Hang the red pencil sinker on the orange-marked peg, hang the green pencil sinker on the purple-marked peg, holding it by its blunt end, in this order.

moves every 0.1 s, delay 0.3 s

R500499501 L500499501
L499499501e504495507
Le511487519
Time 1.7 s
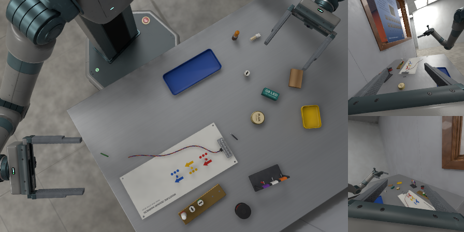C582 R442696242600507503500529404128e359757292 L586719326439513422422509562128e572751428

R499499501 Le516479530
Le519473534
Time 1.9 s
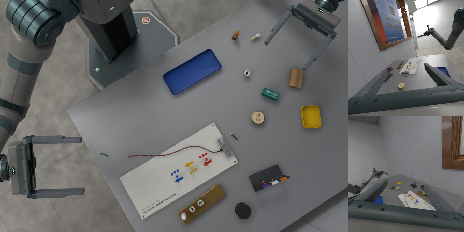C582 R442696242600507503501529404128e359757292 L587719326439513422422509562128e572751428

Le519470534
Le519469531
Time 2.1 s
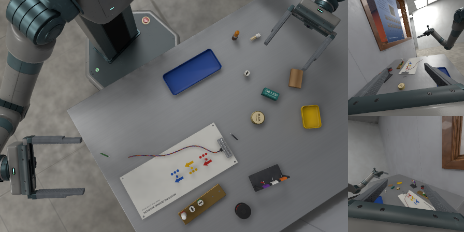C582 R442696242600507503501529404128e359757292 L586719325439513422422509562128e573750430

Le519467529
Le518467526
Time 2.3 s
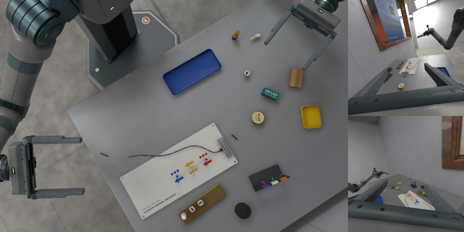C582 R442696242600507503501529404128e359757292 L586719325439513422422509562128e576746436

Le517466523
Le516466520
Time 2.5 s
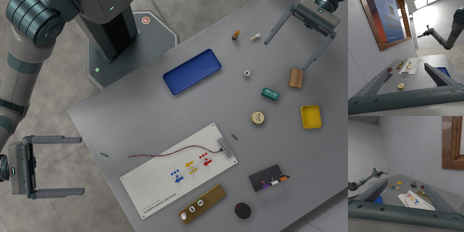C582 R442696242600507503500529404128e359757292 L586719325439513422422509562128e579741441

Le515466517
Le512471513
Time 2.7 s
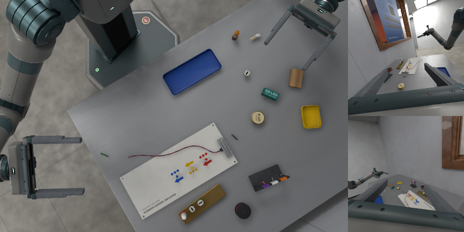C582 R442696242600507503500529404128e359757292 L586719325439513422422509562128e582735446

hold
hold
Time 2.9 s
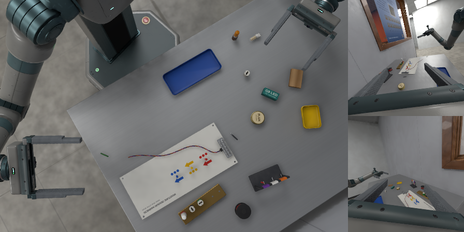C582 R442696242600507503500529404128e359757292 L586719325439513422422509562128e585730449

hold
hold
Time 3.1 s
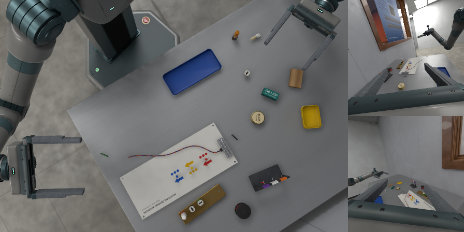C582 R442696242600507503500529404128e359757292 L586719325439513422422509562128e587725452

hold
B497498495
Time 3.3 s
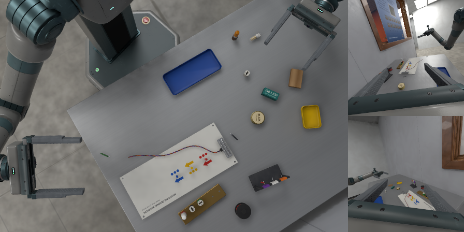C582 R442696242600507503500529404128e359757292 L586719326439513422422509562128e588723453

B487491481
B474484463
B466479451
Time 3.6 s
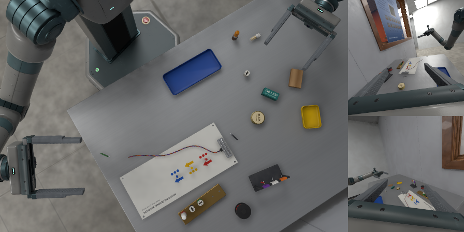C582 R442696242600507503500529404128e359757292 L586719326439513422422509562128e588722453

B465478450
B471482459
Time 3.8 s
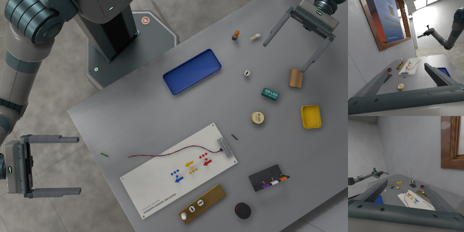C582 R440696243600507502499529404128e354757295 L585720324438513422423509563128e587722450

B484490476
hold
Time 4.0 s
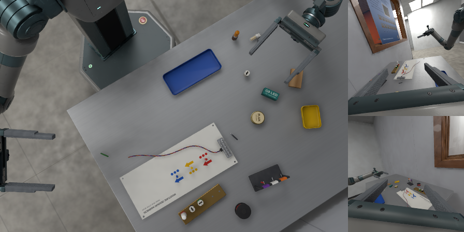C582 R417696245599507493491529405128e339757303 L569719314432513428429509569128e582722441

hold
hold
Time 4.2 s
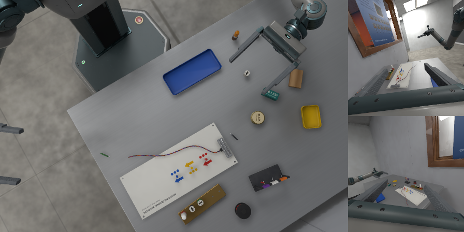C582 R397696249599506487485529406128e326757311 L553718308427514433433510574128e577722433

hold
hold
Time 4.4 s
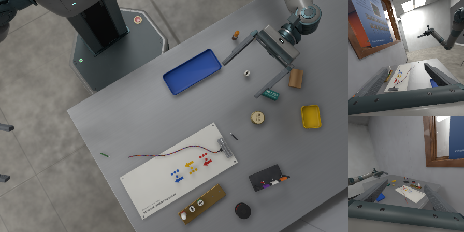C582 R394696250599506485484529406128e323757313 L551718306426514434434510575128e576723431

hold
hold
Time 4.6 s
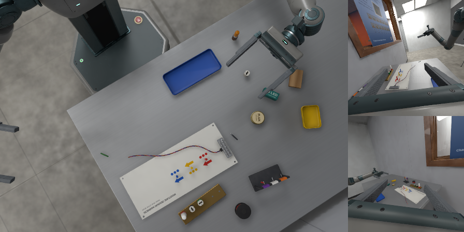C582 R398696249599508485484529406128e324757313 L554720306426513434434509575128e577723431

hold
hold
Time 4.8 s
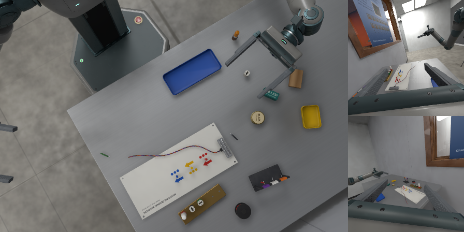C582 R396696249599507485484529406128e323757313 L553719306426513434434509575128e577722431

hold
L499499500500500500460
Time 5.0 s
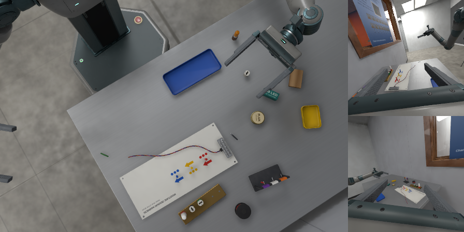C582 R396696249599507485484529406128e323757313 L553719306426513434434509575128e577722431

L500502492502497500460
L500505483504494499460
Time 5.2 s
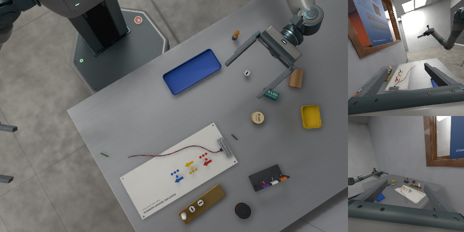C582 R396696249599507485484529406128e323757313 L553719306426513434434509575128e577722431

L501509471506490499460
L501513461508486498460
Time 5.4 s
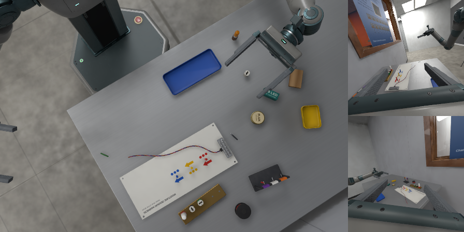C582 R396696249599507485484529406128e323757313 L553719306426513434434509575120e577722431

L503517452510483498460
L505518448510480498500
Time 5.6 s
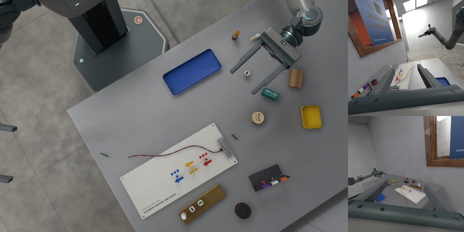C582 R396696249599507485484529406128e323757313 L553720304428514432432508573080e577722430

L506519447511479498500
L508519449510478498500
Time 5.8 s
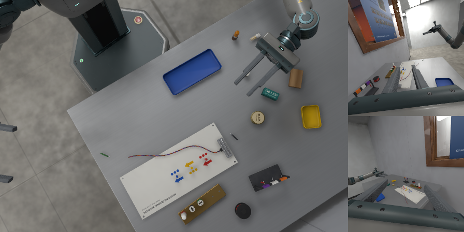C582 R396696249599507485484529406128e323757313 L553722298433518428428506569040e577722428

L510518451510477498500
L512518454509477498500
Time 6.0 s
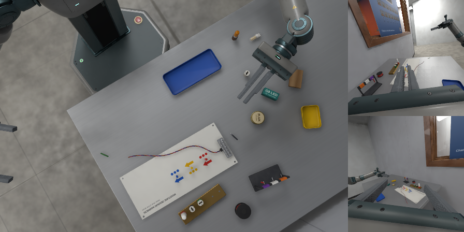C582 R396696249599507485484529406128e323757313 L554725289440523423421503562011e578721424

L513518457509477498500
L514518459508477499500
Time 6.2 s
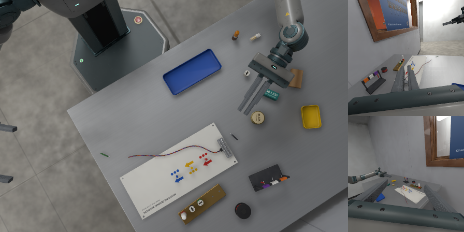C582 R396696249599507485484529406128e323757313 L555729281450529418415500552011e579719420

L514517462508477499500
L515517464507477499500
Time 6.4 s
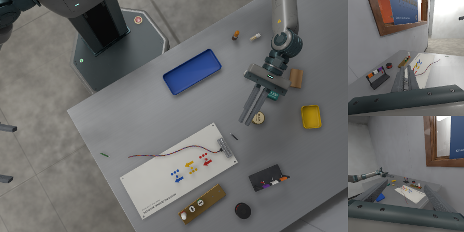C582 R396696249599507485484529406128e323757313 L557732273461534414409498541011e580716415

L516517467506476499500
L518517469506475499500
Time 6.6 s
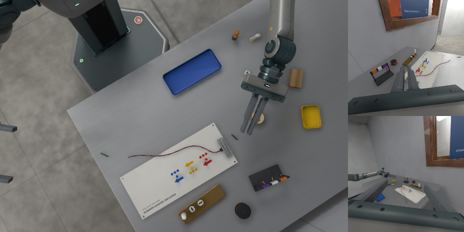C582 R396696249599507485484529406128e323757313 L559735266472538412404497529011e581713410

L519518472505475499500
L519517475505474498500
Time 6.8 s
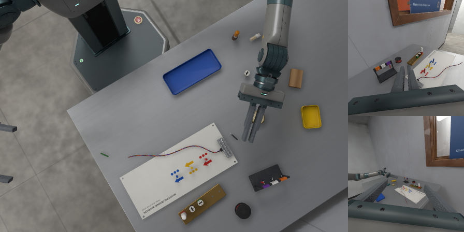C582 R396696249599507485484529406128e323757313 L561738260482542411402496518011e581713405

L518518479504474498500
L518518481504475498500
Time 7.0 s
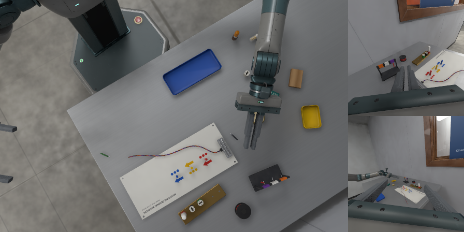C582 R396696249599507485484529406128e323757313 L563741254494545411400496505011e578717399

L518523480503477499500e472523462
L518529477502481499500e472519463
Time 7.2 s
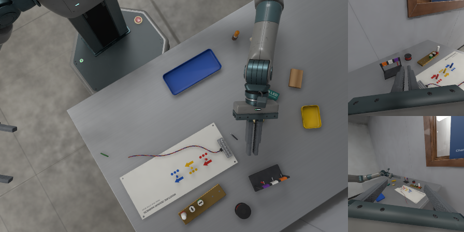C582 R396696249599507485484529406128e323757313 L566744250506548413400497492011e574722393

L516533475501487499500
L514534476
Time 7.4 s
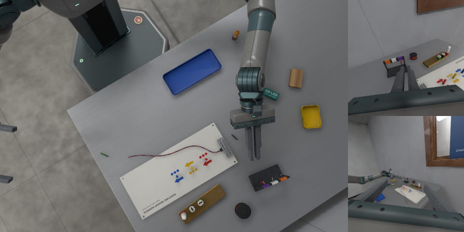C582 R396696249599507485484529406128e323757313 L568746247515550415402498481011e570726387

L511528481
L507520487
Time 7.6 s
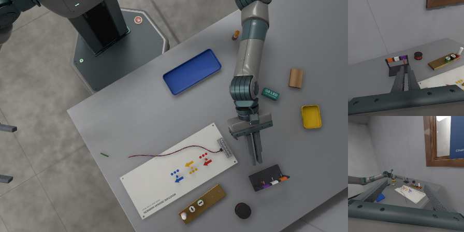C582 R396696249599507485484529406128e323757313 L571750244526551418405499470011e566729381

L504512493
hold
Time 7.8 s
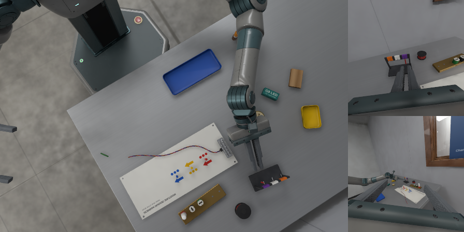C582 R396696249599507485484529406128e323757313 L573755239531551420407500463011e562731376

hold
hold
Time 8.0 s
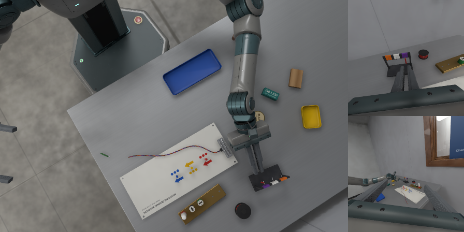C582 R396696249599507485484529406128e323757313 L575761235533551421408500462011e560733374

hold
hold
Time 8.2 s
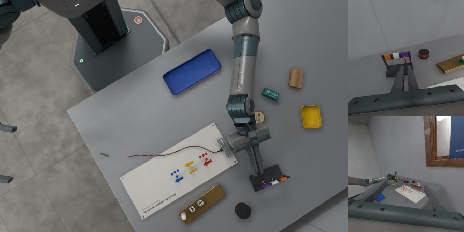C582 R396696249599507485484529406128e323757313 L576762234533551421408500462011e559733373

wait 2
L500498502
hold
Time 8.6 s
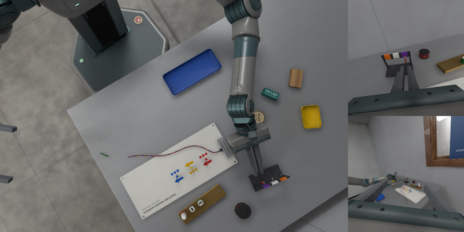C582 R396696249599507485484529406128e323757313 L576763234533551421408500462011e559733373

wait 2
L502501495
L504504489
L505505485
L506504485
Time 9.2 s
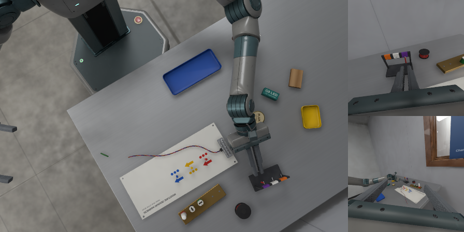C582 R396696249599507485484529406128e323757313 L576762234533551421408500462011e559733373

L506502487
L505500489
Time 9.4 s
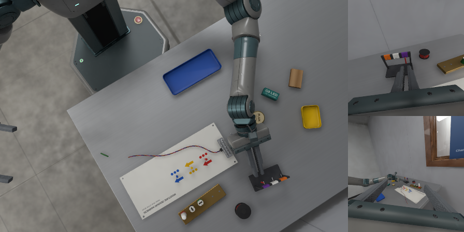C582 R396696249599507485484529406128e323757313 L576763234533551421408500462011e558733371

hold
hold
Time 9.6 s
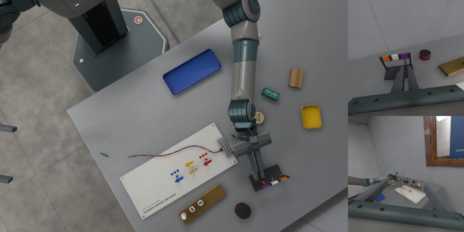C582 R396696249599507485484529406128e323757313 L577764230533551421408500462011e557732369

hold
hold
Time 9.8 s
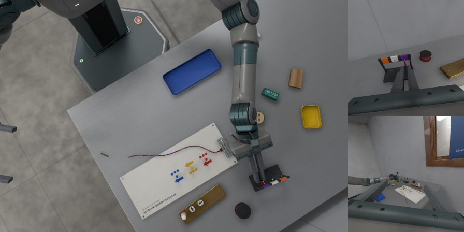C582 R396696249599507485484529406128e323757313 L578764228533551421408500462011e556731367

L500499501500500500497
hold
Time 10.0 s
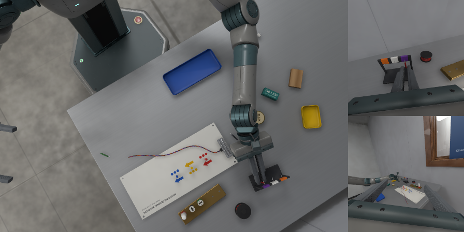C582 R396696249599507485484529406128e323757313 L579764227533551421408500462011e556731366

L500499501500500500497
hold
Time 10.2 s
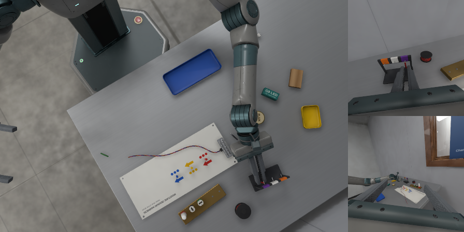C582 R396696249599507485484529406128e323757313 L579764227533551421408500462011e556731366

hold
hold
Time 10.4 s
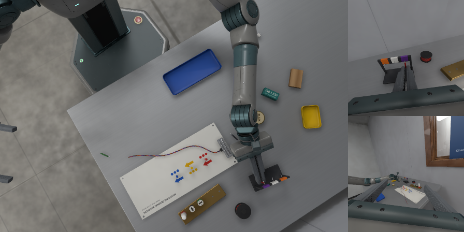C582 R396696249599507485484529406128e323757313 L579764227533551421408500462006e556731366

hold
L500498501500500500505
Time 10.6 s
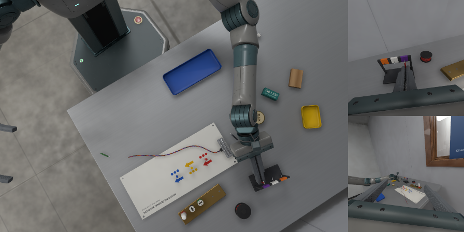C582 R396696249599507485484529406128e323757313 L578764227533551421408500462004e556731366

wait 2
L500499501
hold
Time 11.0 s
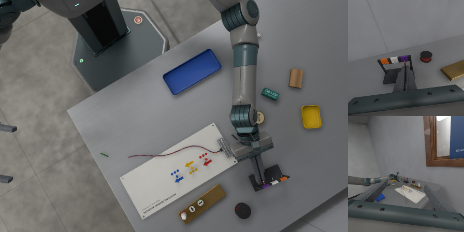C582 R396696249599507485484529406128e323757313 L579764227533551421408500462004e556731366

hold
L499499503
L497498505
L497498507
L497497509
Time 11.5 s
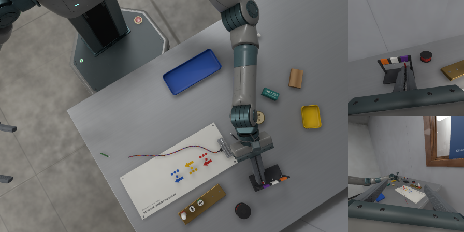C582 R396696249599507485484529406128e323757313 L579764227533552421408500462004e556731365

L497497512
L499497516
